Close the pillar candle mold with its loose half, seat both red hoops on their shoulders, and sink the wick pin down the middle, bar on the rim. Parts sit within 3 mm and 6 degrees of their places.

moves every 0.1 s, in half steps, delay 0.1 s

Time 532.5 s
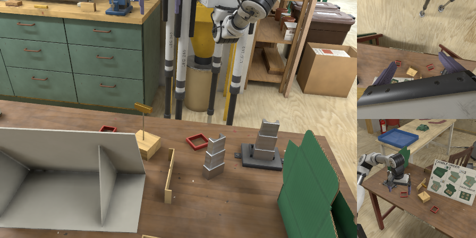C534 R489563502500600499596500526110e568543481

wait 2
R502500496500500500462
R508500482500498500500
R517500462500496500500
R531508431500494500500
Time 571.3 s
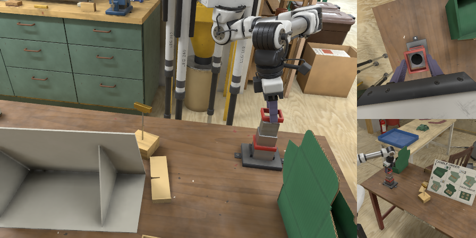C534 R576610418527596496486500401051e614560492

R500516500
R500518500
R500520500
R500528500
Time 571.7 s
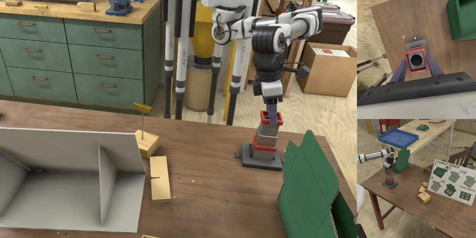C534 R576613418527596496486500401051e615561492

R500534500
R500538500
R500536500
R500528500
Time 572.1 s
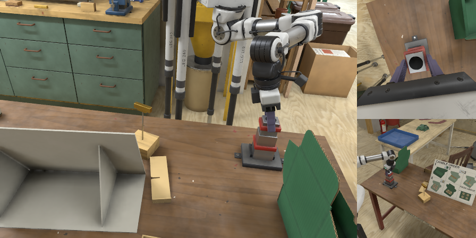C534 R576619418527596496486500401051e616564492

R500516500
R500506500
hold
hold
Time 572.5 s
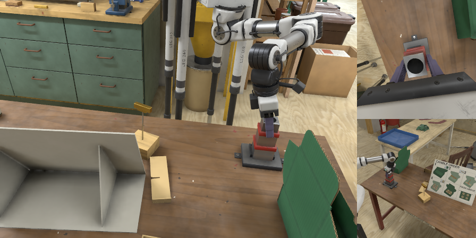C534 R576623418526596496486500401051e616566491

R500502500500500500519
hold
hold
hold
hold
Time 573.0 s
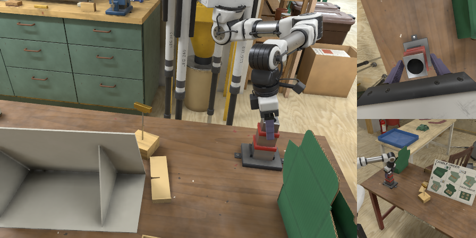C534 R576624418526596496486500401070e616566492

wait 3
R500486500
R498470499
R488440501
R472416503501502503469
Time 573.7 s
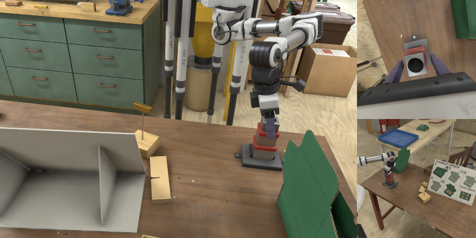C534 R576621418526596496486500401070e616565492

R439402503500506504500
R408408505501510507500
R380438508502512510500
R371470510502514510500e438496461
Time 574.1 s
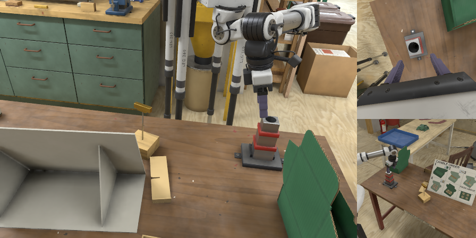C534 R565603419523597495483499401064e609557490

R366492510502514510500
R367498508504514511500
R364500509503512512500
R364500509503512512500
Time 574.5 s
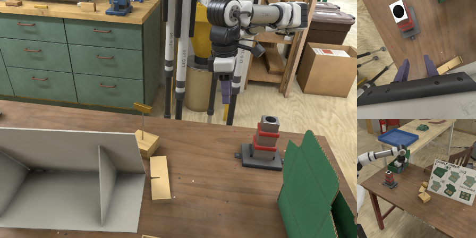C534 R538599421516599496474500404039e596556482

R364500509504514511500
R366502510504514511500
R366504510504514511500
R369504509503512512500
